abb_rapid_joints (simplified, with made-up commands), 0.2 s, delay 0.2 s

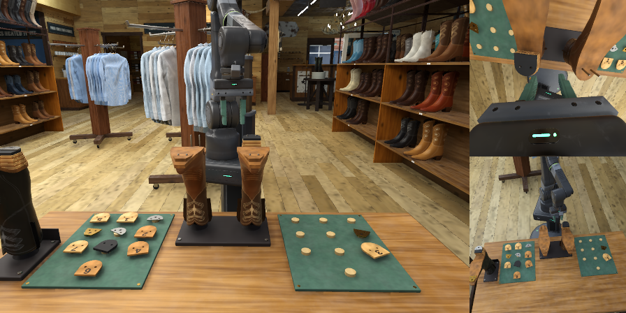R joints -36 11 100 0 69 7, 383 152 1050, 1 1 -100, 47 -88 -1, 43. Torso joints 436. Base. Camera 1266 435 1209, -92 -29 -28, -30 95 -1
MoveAbsJ [-35.6,10.5,100.3,0.3,68.5,7.2], v10, fine, tool0;
g_MoveTo 43.4;
Set_torso [435.9];
Set_base [0.0,0.0,0.0];

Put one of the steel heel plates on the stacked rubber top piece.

MoveAbsJ [-21.9,7.0,103.9,0.5,68.0,-23.7], v300, fine, tool0;
Set_base [-0.1,0.1,0.0];
